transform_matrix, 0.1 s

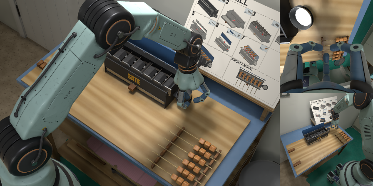R 484 -215 144, -7 -21 -98, -49 -84 22, 21, tips 0 -19 133, 16 9 133, -16 9 133. Base. Camera -260 -525 1242, 49 34 -80, 58 -82 0
matrix: 0.867 -0.494 -0.065 0.484 -0.496 -0.842 -0.211 -0.215 0.050 0.215 -0.975 0.144; gripper: 0.021; thumb: 0.000 -0.019 0.133; index: 0.016 0.009 0.133; middle: -0.016 0.009 0.133
base: 0.000 0.000 0.000

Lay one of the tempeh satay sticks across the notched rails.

matrix: 0.783 -0.610 -0.120 0.478 -0.620 -0.752 -0.223 -0.220 0.046 0.249 -0.967 0.136; middle: -0.017 0.009 0.133
